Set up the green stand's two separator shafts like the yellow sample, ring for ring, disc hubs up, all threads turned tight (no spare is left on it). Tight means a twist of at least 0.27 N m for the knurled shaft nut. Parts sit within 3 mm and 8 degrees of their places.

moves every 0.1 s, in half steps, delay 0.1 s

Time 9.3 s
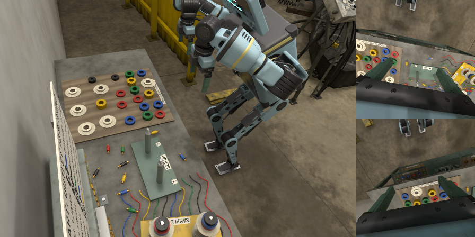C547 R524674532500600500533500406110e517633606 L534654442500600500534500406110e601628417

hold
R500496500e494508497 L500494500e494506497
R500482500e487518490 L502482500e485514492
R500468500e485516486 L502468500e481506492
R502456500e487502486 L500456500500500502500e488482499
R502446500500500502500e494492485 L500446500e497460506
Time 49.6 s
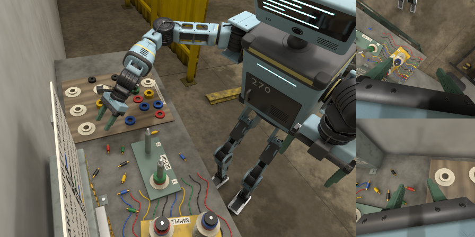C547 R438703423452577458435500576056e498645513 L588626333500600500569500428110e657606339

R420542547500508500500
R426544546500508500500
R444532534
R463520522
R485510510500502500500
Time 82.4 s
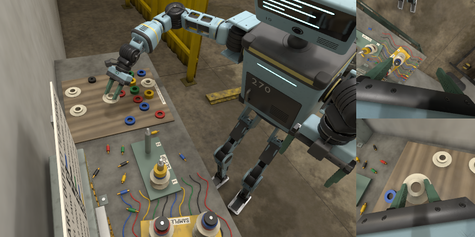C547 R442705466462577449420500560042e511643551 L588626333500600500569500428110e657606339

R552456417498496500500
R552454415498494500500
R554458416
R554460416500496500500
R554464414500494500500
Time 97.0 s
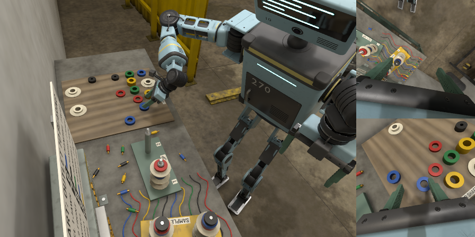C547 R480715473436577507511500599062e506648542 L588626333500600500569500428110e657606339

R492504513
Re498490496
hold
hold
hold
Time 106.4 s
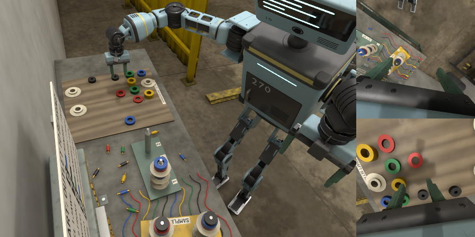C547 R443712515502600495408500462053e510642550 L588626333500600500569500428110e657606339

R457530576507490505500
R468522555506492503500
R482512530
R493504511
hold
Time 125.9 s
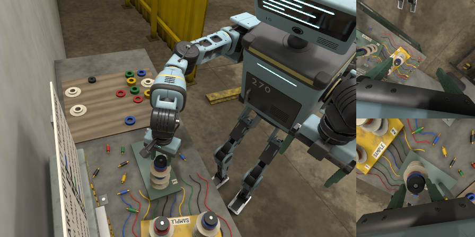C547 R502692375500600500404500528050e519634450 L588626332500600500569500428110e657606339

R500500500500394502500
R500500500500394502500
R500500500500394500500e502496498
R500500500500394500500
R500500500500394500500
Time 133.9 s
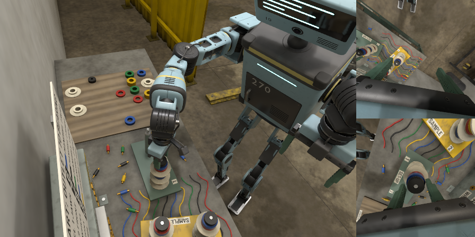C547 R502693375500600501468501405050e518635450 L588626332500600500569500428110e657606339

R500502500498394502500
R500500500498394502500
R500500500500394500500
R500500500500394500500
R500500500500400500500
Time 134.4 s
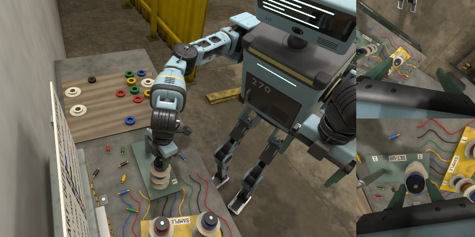C547 R502693375500600500563500422050e518636450 L588626333500600500569500428110e657606339

R498500500500438502500
R500500500
R500500500500498500500
R500500500500500500460
R500500500500500500460
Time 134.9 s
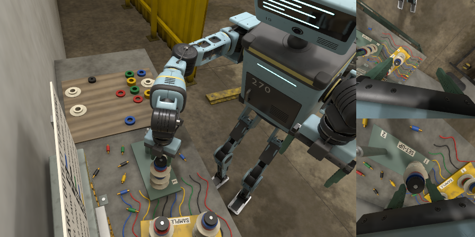C547 R502693375499600500592501460050e518636451 L588626333500600500569500428110e657606339

R500500500500500500460
R500500500500500500490
R500500500500508500490
R500500500500546498490
R500500500500586498500
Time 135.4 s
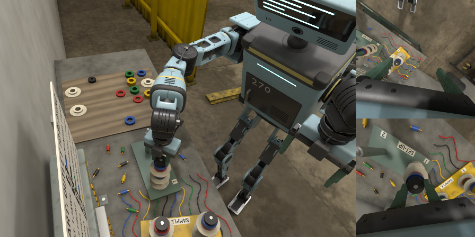C547 R502693375499600500591501458041e518636451 L588626333500600500569500428110e657606339

R500500500500602498500
R500500500500606498500e502492498
R500500500500606498500
R500500500500606500500
R500500500500606500500
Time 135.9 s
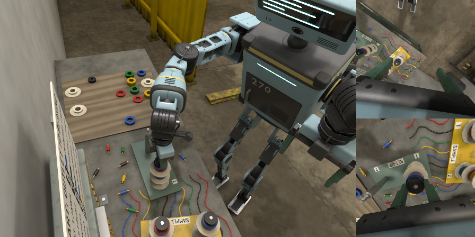C547 R502693375500600501522501402041e518635450 L588626332500600500569500428110e657606339

R500500500500606500500
R500500500500608500500
R500500500500608498500
R500500502500606498500
R500500502500606498500
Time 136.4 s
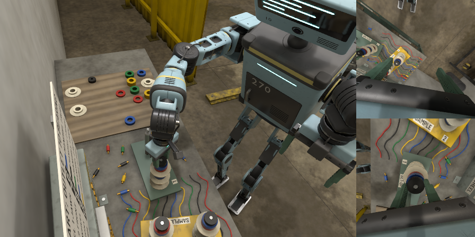C547 R502693375500600500428500430041e518635450 L588626332500600500569500428110e657606339

R500500502500606498500
R500498502502608498500
R502498502502608498500
R502498500500606498500
R502498500500606498500e502490498
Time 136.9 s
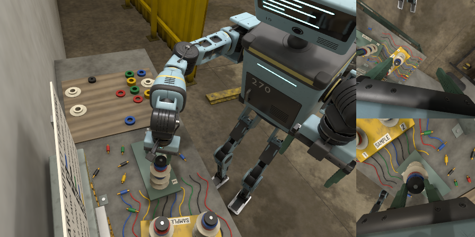C547 R502693375500600500403500524041e518634450 L588626332500600500569500428110e657606339

R502498500500606498500
R502498500500606498500
R502498500500608498500
R502498500498608498500
R502498500498606498500
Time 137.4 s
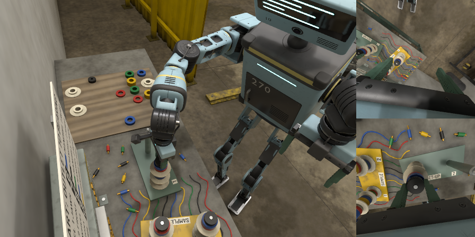C547 R502693375499600500470500595041e519633450 L588626332500600500569500428110e657606339

R502498500498606498500
R502498500498606498500
R502498500498606498500
R502498498498606500500
R502496498500606500500
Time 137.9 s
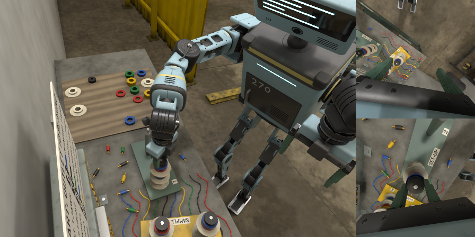C547 R502693375500600500565500576041e519632450 L588626332500600500569500428110e657606339

R502496498500600500500
R500496498500562500500e506486499
hold
R500496498500504500500
hold
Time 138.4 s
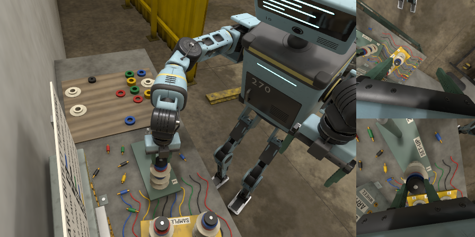C547 R502693375499600500598501519041e519630450 L588626333500600500569500428110e657606339

hold
R500496498498498500510
R500498498498498500509
R500500500
hold
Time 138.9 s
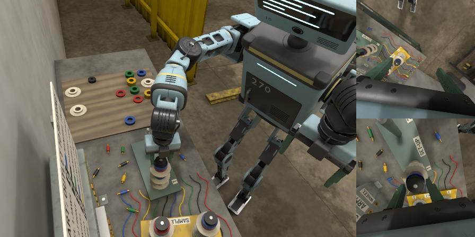C547 R502693375499600499598501518050e519629450 L588626332500600500569500428110e657606339

R500500502500492500500
R500500500500456500500
R500500500500416500500
R500502500500396500500
R500500500500394502500
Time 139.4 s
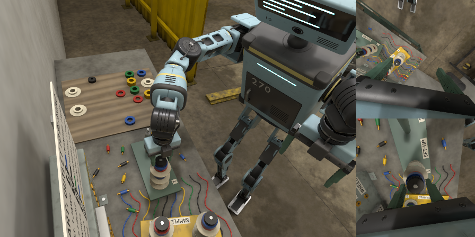C547 R502693375500600499587500550050e519630450 L588626333500600500569500428110e657606339

R500500500500394502500
R500500500500394502500
R500500500500394500500
R500500500500394500500
R500500500500392502500
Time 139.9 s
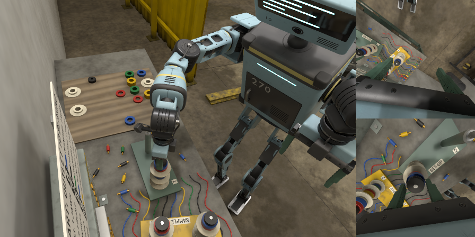C547 R502693375500600500504500600050e519632450 L588626333500600500569500428110e657606339

R500500500500392502500
R500500500500394500500
R500500500500394500500
R500500500500394500500
R500500500500394500500
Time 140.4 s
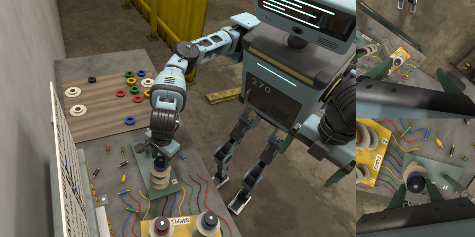C547 R502693375500600500417500556050e519634450 L588626333500600500569500428110e657606339

R500500500498394500500
R500500500498394502500
R500500500500392502500
R500500500500392500500
R500500500500394500500
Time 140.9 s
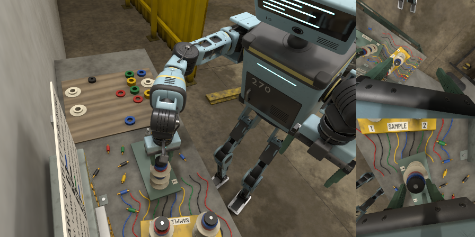C547 R502693375500600500409500459050e518635450 L588626333500600500569500428110e657606339

R500502502500394500500
R500500500500394500500
R500500500500394500500
R500500500500394500500
R500500500498394500500
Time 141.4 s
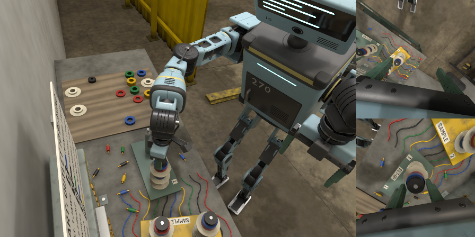C547 R502693375500600501487501401050e519636450 L588626333500600500569500428110e657606339

R500500500498394502500
R500500500500394502500
R500500500500394500500
R500500500500400500500
R498500500500438500500
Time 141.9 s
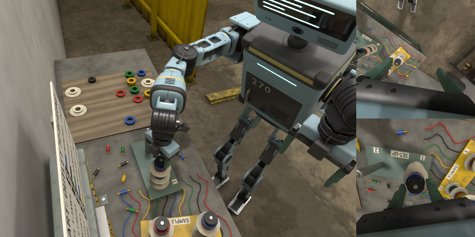C547 R502693375500600500577500436050e518637450 L588626333500600500569500428110e657606339

R500500500500478500500
R500500500
R500500500500502500460
R500500500500502500460
R500502500500500500460
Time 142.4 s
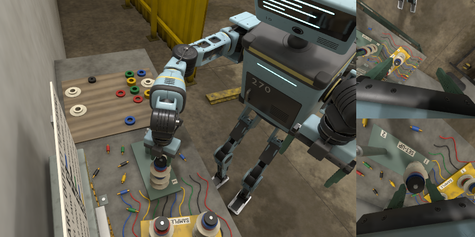C547 R502693375500600500592500460049e518637450 L588626333500600500569500428110e657606339

R500502500500500500490
R500502500500508500490
R500502500500546500490e500492500
R500502500500584500500
R500502500500602500500
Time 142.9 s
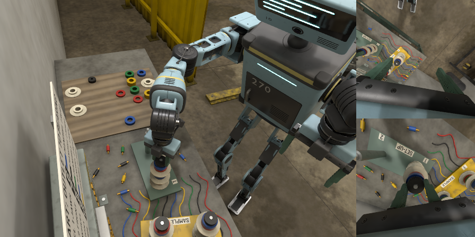C547 R502693375500600500585500447041e518636450 L588626333500600500569500428110e657606339

R500502500502606500500
R500502500502608498500
R500502500500608498500
R500502500500606500500
R500500500500606500500
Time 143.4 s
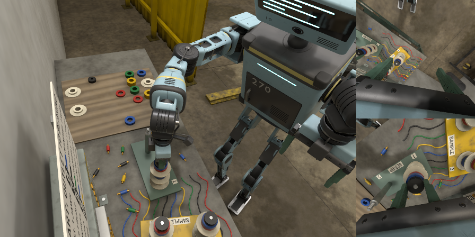C547 R502693375500600501501501400041e519636450 L588626332500600500569500428110e657606339

R500500500500606500500
R500500500500606500500
R500500500500608498500
R500500500500608498500
R500500500500606498500
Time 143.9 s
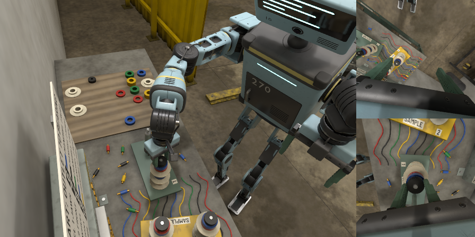C547 R502693375500600500416500446040e518635450 L588626332500600500569500428110e657606339

R500500500502606498500
R500500502502606498500e502490498
R502500500500606498500
R502500500500608498500
R502500500500608498500
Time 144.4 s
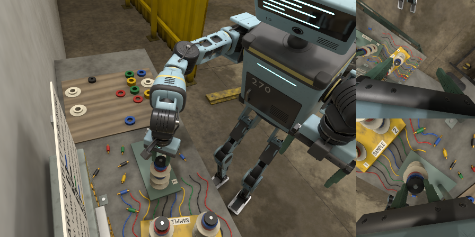C547 R502693375500600500410500543040e518634450 L588626332500600500569500428110e657606339

R502500500500606498500
R502500500500608498500
R502500500500608498500
R500498500500608498500
R500498500500610498500
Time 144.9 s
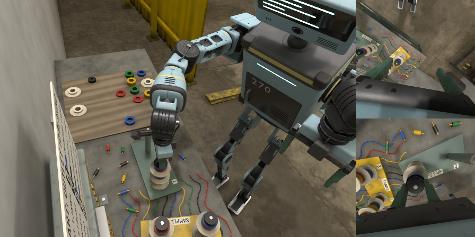C547 R502693375500600500488500599040e518633450 L588626332500600500569500428110e657606339

R500498500500610500500
R500498500500610500500
R500498500500612500500
R500498500500612498500
R500498500500604498500e504490498
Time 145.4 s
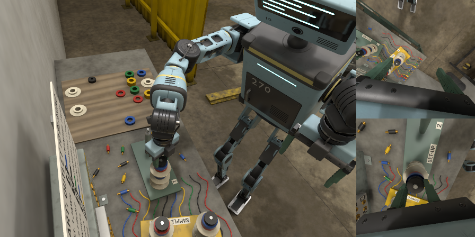C547 R502693375499600500577500563040e519632450 L588626332500600500569500428110e657606339

R500498500500568500500
R500498500500528500490
R500498500500508500490
R500500502500502500490
R500500502500502500500
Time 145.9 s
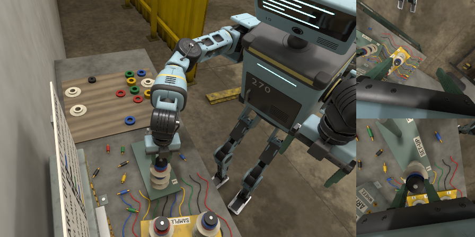C547 R502693375500600500598500519041e519631450 L588626332500600500569500428110e657606339

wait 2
R500500502500502500515
hold
R500498500
hold
R499494506
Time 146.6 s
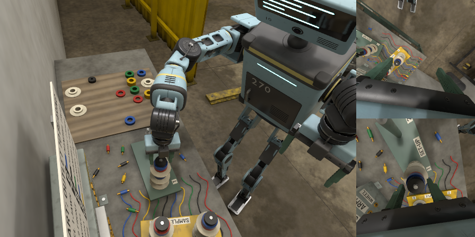C547 R502693375500600500598500518056e519630450 L588626333500600500569500428110e657606339

R498484520
R490472535502494500500
R480462550504486500500
R474462555506476501500
R466470551508468503500
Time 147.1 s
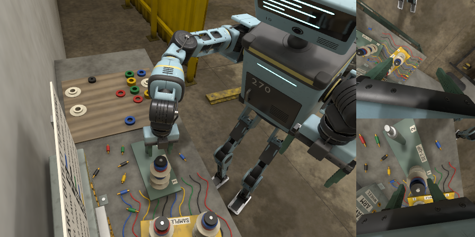C547 R500688383499600501597500523056e514626457 L588626333500600500569500428110e657606339

R463480542510466503500
R459488538511466505500
R458494531509466505500
R460498530509464505500
R461504526507464507500
